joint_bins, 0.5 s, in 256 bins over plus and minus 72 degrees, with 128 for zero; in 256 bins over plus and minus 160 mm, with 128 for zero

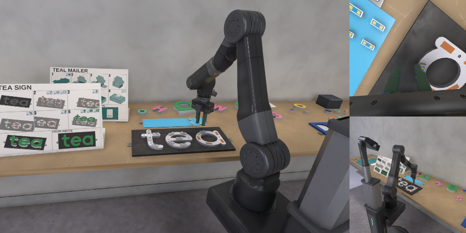R joints -2 34 94 0 51 69, 513 -47 65, 0 0 -100, -92 -40 0, 27. Torso joints 439. Base. Camera -324 547 586, 80 -42 -44, -43 -90 6

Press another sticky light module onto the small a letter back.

130 143 102 128 139 53 62 128 128 128 128
